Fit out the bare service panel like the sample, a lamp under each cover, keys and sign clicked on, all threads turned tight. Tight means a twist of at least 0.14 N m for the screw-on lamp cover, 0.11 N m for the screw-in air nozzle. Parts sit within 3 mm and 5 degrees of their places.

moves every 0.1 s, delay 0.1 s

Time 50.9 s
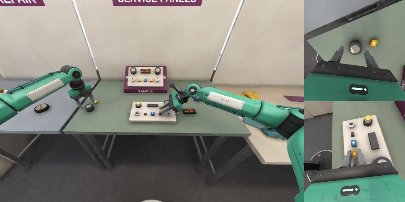C540 R509614363427569501501500600019e624576308 L394616381501600500551500586068e356567295 E500540

hold
hold
hold
R497506498499500501500 L500508500
R494511498498500502500 L500517501
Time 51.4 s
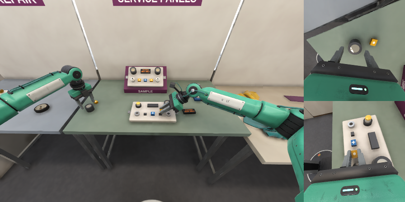C540 R509614363427569501501500600019e625576308 L394616381501600500551500586068e356567295 E500540

R495511499 L500519501
R499507499 L500514500
R501505499 L500507498
R501506498 L501501498500499500460
R500506498 L501499499500499500460
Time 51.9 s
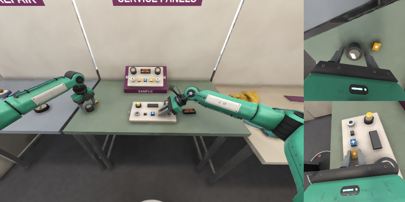C540 R507619363426567500501501600019e623579308 L394624381501600500551500586068e357570295 E500540

R500506498 L501499499500500501460
R501508498 L500499499500500501490
R500509498 L500499499500500500490
L500499500500500500490
L501499500
